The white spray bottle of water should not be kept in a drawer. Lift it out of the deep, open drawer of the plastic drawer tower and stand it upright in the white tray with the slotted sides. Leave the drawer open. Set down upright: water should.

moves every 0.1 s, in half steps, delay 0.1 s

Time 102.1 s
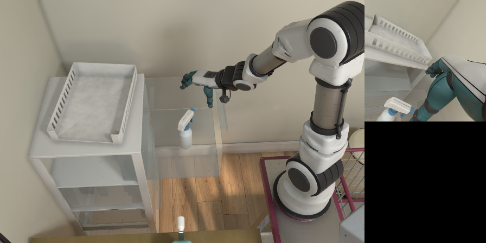C552 R506734466479597515421474555096t515490624i521603625m504604625r488604622e575616398

R487538501506498501500t500514501i500487500m500488500r500489500
R481556502508498502500t500512500i500489500m500488500r500488500
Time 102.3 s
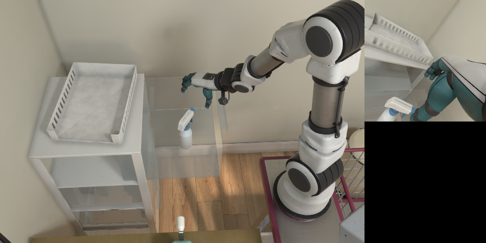C552 R505738466478596516421473554079t515500624i521593625m504595625r488595622e572617402

R475576502510498502500t500512500i500488500m500488500r500488500
R471586501511498505500t500512500i500489500m500488500r500488500
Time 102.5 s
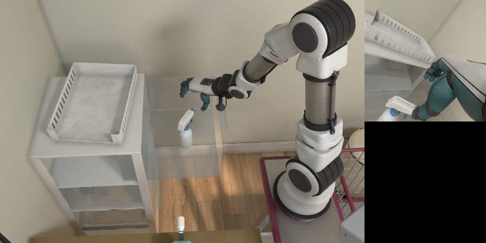C552 R502745467477596519420471553063t515507624i521586625m504587625r488587622e564620410

R473586502509498504500t500504500i500498500m500499500r500494500
R479580503508498502500t501515498i500492499m500496499r500496500
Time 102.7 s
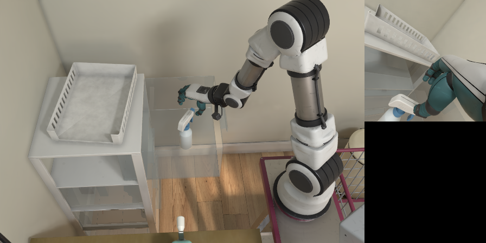C552 R499755467476595522420468551053t515513625i521581625m504582625r488581622e554625418

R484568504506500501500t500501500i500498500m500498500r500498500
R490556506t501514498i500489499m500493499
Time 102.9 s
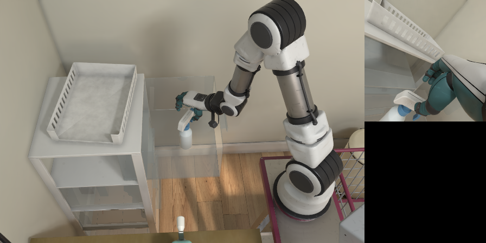C552 R497762468476594524420467550044t516520624i521577625m504581625r488580622e547631425

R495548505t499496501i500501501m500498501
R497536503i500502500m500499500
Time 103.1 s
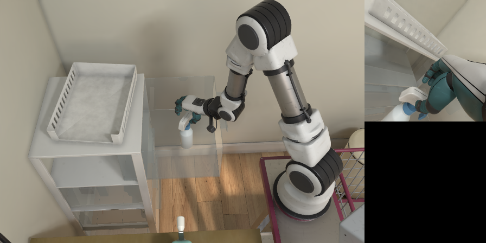C552 R496768469476594524420466550038t516523624i521573625m504577625r488579622e542635429

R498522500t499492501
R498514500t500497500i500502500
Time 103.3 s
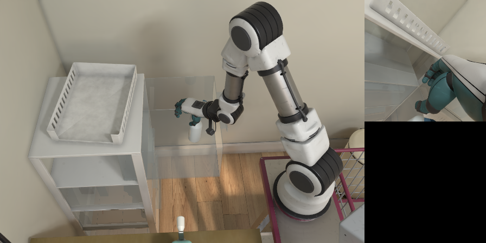C552 R496771469476594524420466550046t515516625i521577625m504578625r488579622e539638431

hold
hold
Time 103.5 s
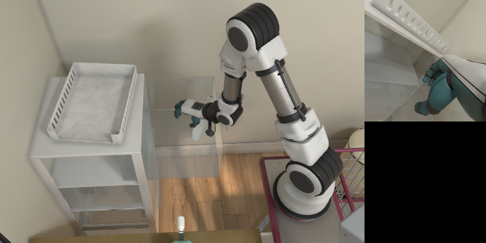C552 R495772469475594524420466550047t515516624i521578625m504578625r488579622e538639432

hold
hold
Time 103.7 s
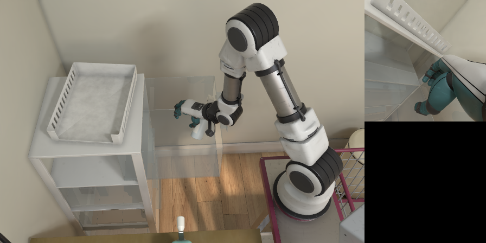C552 R495772469475594524420466550047t515516624i521578625m504578625r488579622e538639432

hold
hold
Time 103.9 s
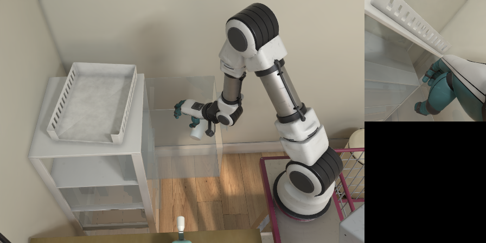C552 R495772469475594524420466550047t515516624i521578625m504578625r488579622e538639432

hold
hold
